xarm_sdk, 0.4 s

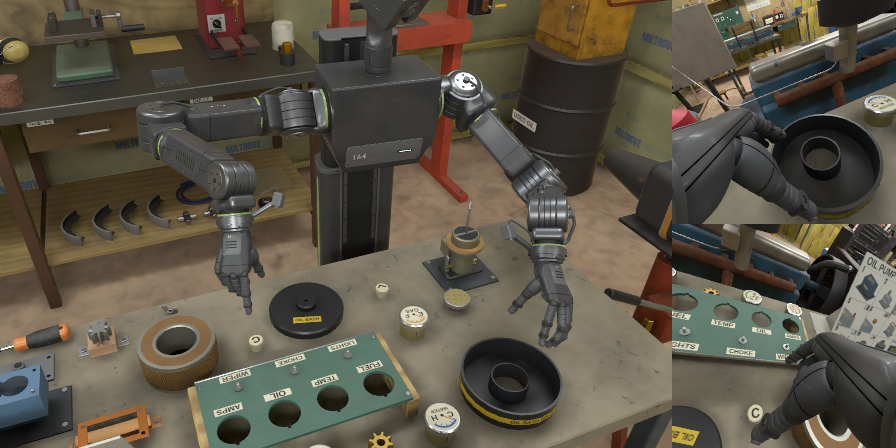R 517 -382 153, 1 23 -97, 91 -41 -9, 54, tips 12 -6 105, 12 84 105, 5 37 62, -8 34 56, -18 33 50. L 687 79 109, 9 -41 -91, -99 -12 -4, 79, tips 13 7 104, 17 -83 106, 3 -86 105, -10 -86 102, -24 -85 87. Base. Camera 1315 -452 850, -79 22 -57, 27 96 0
right.set_servo_cartesian([517.0, -382.5, 152.5, -174.7, -12.2, 64.6])
right.set_gripper_position(569)
right.move_thumb(12.3, -6.2, 104.5)
right.move_index(12.5, 84.3, 105.3)
right.move_middle(5.1, 36.5, 62.0)
right.move_ring(-8.2, 34.1, 55.6)
right.move_little(-17.9, 33.0, 49.9)
left.set_servo_cartesian([687.0, 78.6, 108.6, -177.2, -24.7, -84.1])
left.set_gripper_position(829)
left.move_thumb(12.7, 7.0, 104.3)
left.move_index(17.5, -82.7, 106.2)
left.move_middle(3.4, -85.8, 105.4)
left.move_ring(-10.5, -86.1, 102.1)
left.move_little(-23.6, -85.5, 87.0)
base.move(0.0, 0.0, 0.0)

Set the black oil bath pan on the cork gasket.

right.set_servo_cartesian([545.2, -504.0, 151.0, -173.5, -10.0, 59.1])
right.set_gripper_position(567)
right.move_thumb(12.3, -6.2, 104.6)
right.move_index(12.2, 83.9, 104.9)
right.move_middle(5.2, 36.6, 62.1)
right.move_ring(-8.3, 33.9, 54.9)
right.move_little(-17.3, 33.2, 49.4)
left.set_servo_cartesian([731.5, 27.8, 93.7, -179.9, -22.8, -78.7])
left.move_thumb(12.7, 7.3, 104.7)
left.move_index(17.7, -85.1, 105.2)
left.move_middle(3.4, -85.6, 105.4)
left.move_little(-23.6, -85.9, 86.7)
base.move(-0.1, -0.2, 0.0)
